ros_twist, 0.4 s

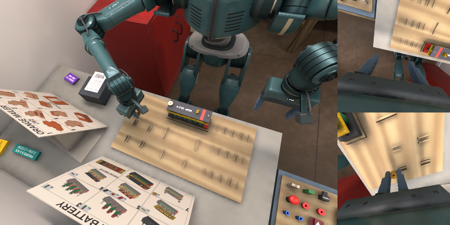R 455 -211 76, 0 0 -100, 100 -9 0, 18. L 353 256 213, 0 0 -100, -1 -100 0, 80. Base. Camera 663 97 701, -37 -26 -89, -38 92 -11

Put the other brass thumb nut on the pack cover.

right_twist: {linear: {x: -0.042, y: 0.168, z: 0.068}, angular: {x: 0.00, y: 0.01, z: 1.59}}
right_gripper: {position: 0.000}
left_twist: {linear: {x: 0.000, y: 0.000, z: 0.000}, angular: {x: 0.00, y: 0.00, z: 0.00}}
left_gripper: {position: 0.080}
cmd_vel: {linear: {x: 0.000, y: 0.000}, angular: {z: 0.000}}
